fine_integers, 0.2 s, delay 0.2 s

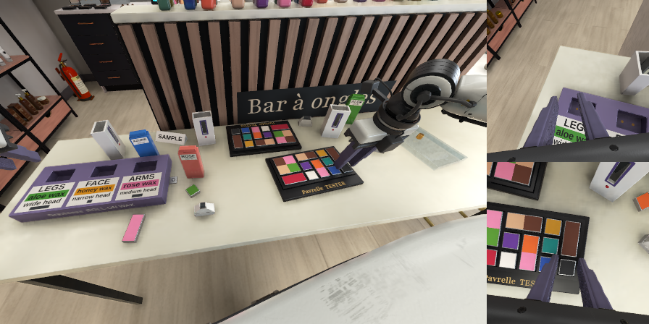R 365 -426 37, 21 -3 -98, -12 -99 1, 35. L 591 352 117, 60 12 -79, 20 -98 0, 35. Base. Camera 144 -28 429, 62 -24 -74, -35 -94 0
36529,-42617,3722,31002,-1898,3286,3503,59128,35242,11691,-28952,-2869,-9955,3502,0,0,0

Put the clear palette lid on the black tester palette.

36629,-45545,7118,30685,-3556,3943,3203,59128,35243,11690,-28952,-2869,-9955,3502,-20,0,0
